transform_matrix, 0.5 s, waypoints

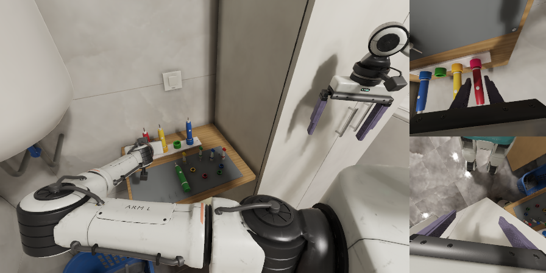R 440 7 270, 0 0 -100, 0 100 0, 128. L 470 676 74, 75 38 -54, -45 89 0, 40. Base. Camera -83 301 631, 75 16 -64, 21 -98 0
right matrix: -1.000 0.000 0.000 0.440 0.000 1.000 0.000 0.007 0.000 0.000 -1.000 0.270; gripper: 0.128
left matrix: -0.484 -0.447 0.752 0.470 -0.240 0.895 0.377 0.676 -0.842 0.002 -0.540 0.074; gripper: 0.040
base: 0.000 0.000 0.000

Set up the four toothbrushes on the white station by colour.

right matrix: -1.000 0.000 0.001 0.440 0.000 1.000 0.000 0.007 -0.001 0.000 -1.000 0.270
left matrix: -0.484 -0.447 0.752 0.452 -0.239 0.895 0.378 0.667 -0.842 0.003 -0.540 0.084; gripper: 0.041
base: 0.000 0.000 -0.001
